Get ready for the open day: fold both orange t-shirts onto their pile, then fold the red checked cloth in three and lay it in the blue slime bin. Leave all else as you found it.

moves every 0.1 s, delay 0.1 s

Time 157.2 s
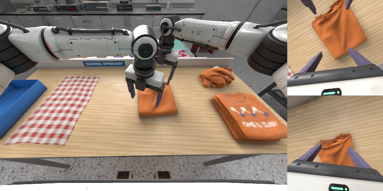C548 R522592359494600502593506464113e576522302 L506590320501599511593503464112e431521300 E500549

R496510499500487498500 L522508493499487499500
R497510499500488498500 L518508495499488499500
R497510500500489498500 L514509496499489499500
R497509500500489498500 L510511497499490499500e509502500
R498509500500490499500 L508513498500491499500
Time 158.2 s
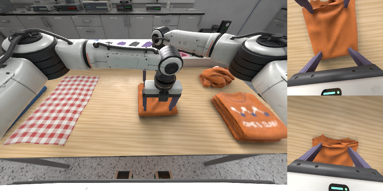C548 R519600359500600499600500502113e569527303 L520600316500600508600500502112e446526301 E500549

hold
hold
hold
R500503500 L500503501
R500506500 L500506501
R500508500 L500507501
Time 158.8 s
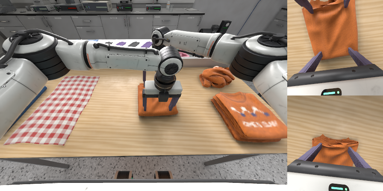C548 R519601359500600500600500502113e570527303 L520601316500600508600500502112e446526302 E500549

R499507500 L500506501501500500500
R500506500 L500505500
R500505500 L500504500
R500505500
hold
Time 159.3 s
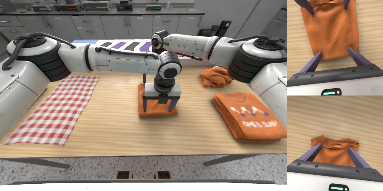C548 R519604359500600500600500502113e569529304 L520603317500600509600500502112e446527302 E500549

R500503500
L500502501
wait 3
R502503500500502500500 L499502500499502500500
R504503500500505500500 L497502499499505500500
R506503499500507500500 L496502499500506501500
R508503498499508500500 L495502498500508501500
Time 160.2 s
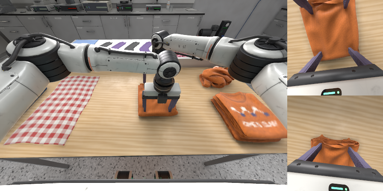C548 R520604359500600500600500499113e570529303 L519603316501600508600500499112e445528302 E500549

R510503497499509500500 L494502498500509500500
R510503497500510500500 L494502499500510500500
R510503497500510500500 L494502499500510501500
R511504496499510500500 L494502499499510501500
R511504495499511500500 L494502499499511500500
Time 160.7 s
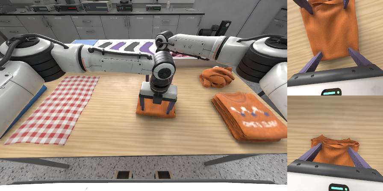C548 R524604358500600500598500482113e575528303 L517603316502600509598500482112e442528302 E500549

R510504495500511500500 L494502499500511500500
R509504496500509500500 L494502500500509501500
R509504496499508500500 L495502500500508501500
R508504496499508500500 L496502500499507500500
R506504496499506500500 L496502500499506500500
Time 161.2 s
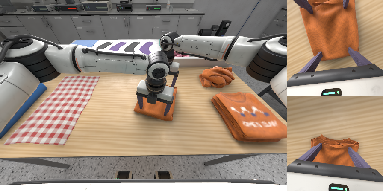C548 R529604356500600500594500465112e580527302 L514603316503600508594500465112e438528302 E500549

R504504498 L497502500500504501500
R503504499500502500500 L499502500
hold
hold
hold
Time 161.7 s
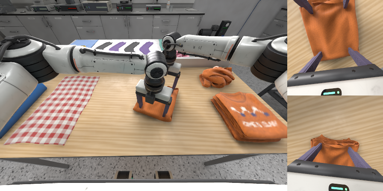C548 R530604355500600500591500460112e582527301 L513603316504600508592500460112e437529302 E500549

R504504497499502500500 L498502500500503500500
R507504495499505500500 L496502501500506500500
R508504495499507500500 L496502501500507500500
R508503495499508500500 L496502501499507501500
R507503495499508499500 L495502502499508501500
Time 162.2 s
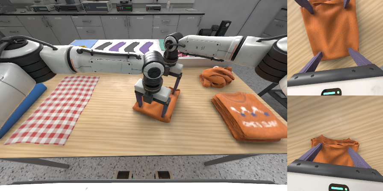C548 R532604353500600500588500453113e584526301 L512603316505600508588500453112e435529302 E500549

R508504494500509499500 L495502502500509500500
R509504493500510500500 L495502502500510500500
R509503493499510500500 L495502502500510501500
R509504493499510500500 L496502502500510501500
R509504492499511500500 L495502503500511500500
